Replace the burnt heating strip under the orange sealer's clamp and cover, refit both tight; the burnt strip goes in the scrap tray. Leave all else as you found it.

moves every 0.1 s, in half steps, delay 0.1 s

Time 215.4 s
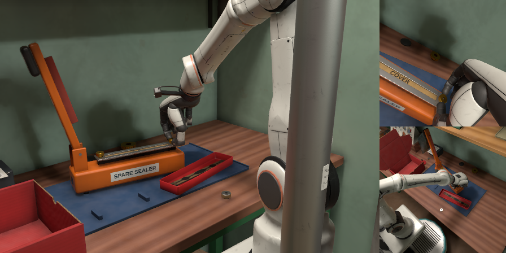C518 R486606529498600503458496590007t524545655i525586657m509561605r486557594l469555584e543493418

Rt501508496i501492496m500500497r500501497l501501498
Rt502516494i503487493m500499495r500500496l501501496
Rt502518493i503484492r500500496
Rm500500495r500500496l501501496
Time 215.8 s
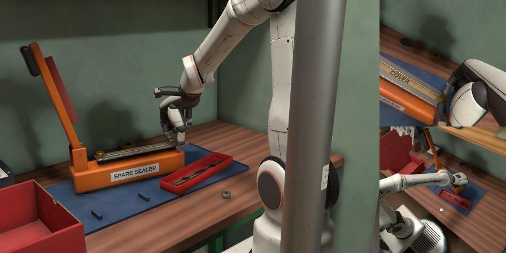C518 R486606529498600503458496590005t524546654i526584656m509561602r486557591l470556582e543493418

Rt503518493i503484492m500500495r500500496l501501497
Rm500500496r500501496l501501497
R500498500500510500500m500500496r500501496l500501497
R500498500500520500500m500500496r500501496l500501497
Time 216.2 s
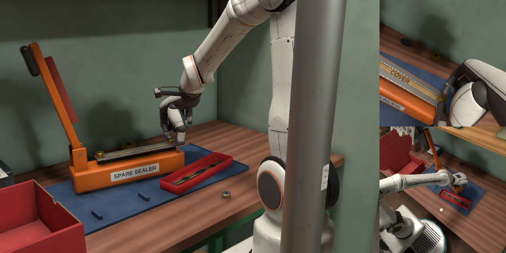C518 R486606529498600503458496590004t524547654i526584656m509561596r486557586l470557578e543493418

R500498500500526500500m500500496r499501496l500501497
R500498500500530500500m500501497r499501496l500501497
R500498500501532498500
R498498499501534498500m500502498r500502498l500501499
